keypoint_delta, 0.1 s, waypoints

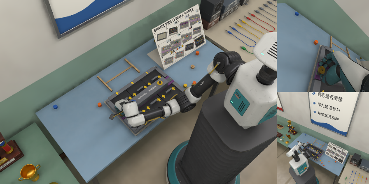R -112 1313 749, 0 100 -1, -49 1 87, 22, tips 5 28 123, 25 66 125, 5 65 125, -9 41 57, -22 41 51. Base. Camera 1367, -1 82 57, 100 1 0

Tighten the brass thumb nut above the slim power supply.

R500500500516500502486499501t506495501i499504500m501506500r500500504l500499503 B500500500
